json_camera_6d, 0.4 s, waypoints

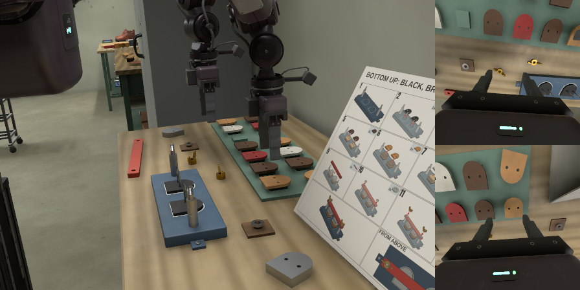R 111 8 935, 7 95 31, 18 29 -94, 66. L -23 -77 1082, 7 95 31, 21 29 -93, 67. Base. Camera 398, -7 -95 -31
{"right": {"position": [0.111, 0.008, 0.935], "rotation": [0.981, -0.119, 0.153, 0.182, 0.292, -0.939], "gripper": 0.066}, "left": {"position": [-0.023, -0.077, 1.082], "rotation": [0.975, -0.130, 0.180, 0.211, 0.291, -0.933], "gripper": 0.067}, "base": [0.000, 0.000, 0.000]}

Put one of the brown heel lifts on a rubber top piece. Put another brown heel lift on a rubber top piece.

{"right": {"position": [0.101, 0.007, 1.005], "rotation": [0.981, -0.122, 0.153, 0.182, 0.294, -0.938], "gripper": 0.066}, "left": {"position": [0.030, -0.099, 1.215], "rotation": [0.978, -0.131, 0.165, 0.197, 0.294, -0.935], "gripper": 0.067}, "base": [0.000, 0.000, 0.000]}
